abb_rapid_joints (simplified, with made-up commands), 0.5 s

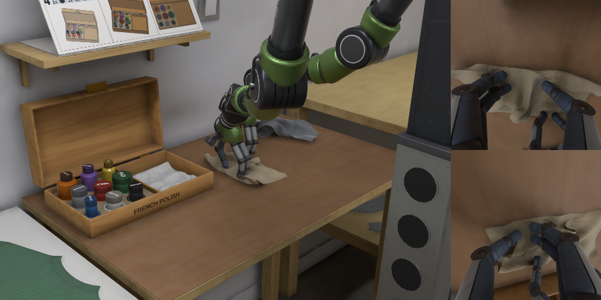R joints -8 24 47 5 -40 -173, 607 -117 840, -17 15 -97, -99 -2 16, 13, tips 0 -16 145, 12 14 147, -12 14 147. L joints -29 17 57 -20 -38 -137, 548 -31 838, -3 -13 -99, 100 -1 -3, 52, tips 0 35 145, 12 -38 146, -12 -31 147. Torso joints 802. Base. Camera -586 964 1527, 70 -60 -39, -64 -76 1
T_ROB_R: MoveAbsJ [-7.9,23.8,47.3,5.4,-39.7,-172.6], v10, fine, tool0;
T_ROB_R: g_MoveTo 12.5;
T_ROB_R: Set_thumb [0.0,-15.6,145.4];
T_ROB_R: Set_index [11.5,13.9,146.6];
T_ROB_R: Set_middle [-11.5,14.1,146.7];
T_ROB_L: MoveAbsJ [-28.9,16.6,56.9,-19.7,-38.0,-137.0], v10, fine, tool0;
T_ROB_L: g_MoveTo 52.5;
T_ROB_L: Set_thumb [0.0,34.8,145.2];
T_ROB_L: Set_index [11.5,-38.4,146.1];
T_ROB_L: Set_middle [-11.5,-31.2,146.6];
Set_torso [802.1];
Set_base [0.0,0.0,0.0];

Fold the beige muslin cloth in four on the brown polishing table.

T_ROB_R: MoveAbsJ [-7.9,24.0,46.5,5.4,-39.4,-172.6], v10, fine, tool0;
T_ROB_R: g_MoveTo 18.9;
T_ROB_R: Set_thumb [0.0,-21.2,148.3];
T_ROB_R: Set_index [11.5,14.0,146.7];
T_ROB_R: Set_middle [-11.5,14.4,146.8];
T_ROB_L: MoveAbsJ [-30.5,11.9,70.8,-17.0,-47.3,-139.3], v150, fine, tool0;
T_ROB_L: g_MoveTo 11.1;
T_ROB_L: Set_thumb [0.0,17.9,141.0];
T_ROB_L: Set_index [11.5,-22.7,144.5];
T_ROB_L: Set_middle [-11.5,-19.3,143.9];
